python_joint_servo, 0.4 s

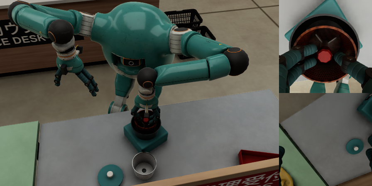R joints 154 59 -88 89 123 -100 -25, 493 -92 1030, 0 0 -100, 0 100 0, 126, tips 0 -75 146, 12 74 147, -12 74 147. L joints 139 75 -94 122 -72 80 -5, 440 159 856, 1 0 -100, 21 -98 0, 26, tips 0 22 145, 12 -21 147, -12 -22 146. Torso joints 310. Base. Camera 1041 297 1696, -65 -18 -74, -26 96 0
right.servo_j([2.686, 1.022, -1.541, 1.557, 2.141, -1.740, -0.443])
right.gripper.move(0.126)
right.move_thumb(0.000, -0.075, 0.146)
right.move_index(0.012, 0.074, 0.147)
right.move_middle(-0.012, 0.074, 0.147)
left.servo_j([2.433, 1.308, -1.649, 2.127, -1.255, 1.394, -0.086])
left.gripper.move(0.026)
left.move_thumb(0.000, 0.022, 0.145)
left.move_index(0.012, -0.021, 0.147)
left.move_middle(-0.012, -0.022, 0.146)
torso.move(0.310)
base.move(0.000, 0.000, 0.000)

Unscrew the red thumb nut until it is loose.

left.servo_j([2.365, 1.316, -1.561, 2.136, -1.275, 1.433, -0.943])
left.gripper.move(0.027)
